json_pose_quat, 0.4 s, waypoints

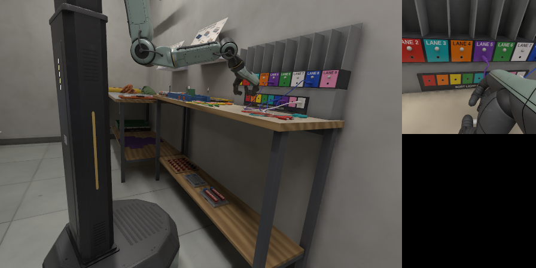R 536 -260 915, 34 37 -86, 75 -66 1, 10, tips 22 36 129, 24 77 130, 8 52 90, -13 48 80. Base. Camera -310 -827 934, 69 69 -23, 72 -69 7
{"arm": {"position": [0.536, -0.260, 0.915], "rotation": [0.105, -0.879, -0.399, -0.238], "gripper": 0.010, "thumb": [0.022, 0.036, 0.129], "index": [0.024, 0.077, 0.130], "middle": [0.008, 0.052, 0.090], "ring": [-0.013, 0.048, 0.080]}, "base": [0.000, 0.000, 0.000]}

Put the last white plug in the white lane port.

{"arm": {"position": [0.556, -0.239, 0.878], "rotation": [0.123, -0.848, -0.463, -0.228]}}
